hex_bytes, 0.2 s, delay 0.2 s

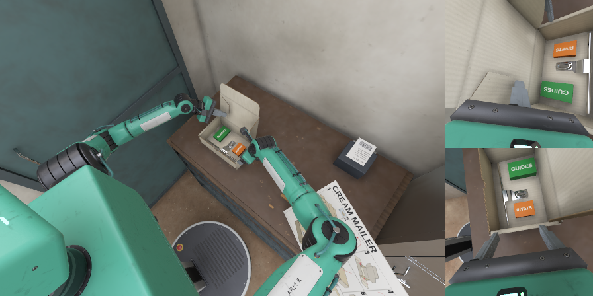R -14 898 418, -32 90 29, 67 0 74, 89. L -111 844 611, 75 65 13, -49 68 -55, 0. Base. Camera 1004, -12 88 45, 99 14 0

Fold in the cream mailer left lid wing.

7FE8058028008008002ED8BD92B6627C27B67D1DD1800800800
